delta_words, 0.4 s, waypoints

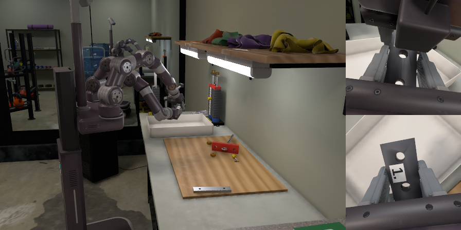R 45 485 1970, 25 82 52, 90 0 -44, 50. L 27 492 1933, 44 12 89, 90 0 -44, 50. Base. Camera 662, 0 26 97, 100 0 0

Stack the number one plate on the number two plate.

R left 1 up 2 near 2 tipaway 0 open 14 L left 1 down 1 near 1 tipaway 0 close 10 B500500500
